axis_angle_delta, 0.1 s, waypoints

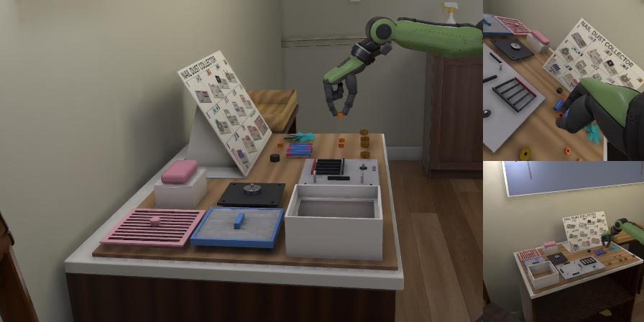R 559 -156 916, 0 0 -100, 100 0 0, 3, tips 16 34 124, 16 59 126, 6 45 64, -10 42 56. Base. Camera 759 1272 1238, 4 -95 -30, -100 -2 -6

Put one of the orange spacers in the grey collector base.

position: 0.0 -0.1 -0.1; rotation: -0.80 -0.16 -0.58 0.1; gripper: 0.0; thumb: 0.1 1.0 -0.4; index: 0.2 -1.1 -0.3; middle: 0.0 0.0 0.0; ring: 0.0 0.0 0.0
base: 0.0 0.0 0.1
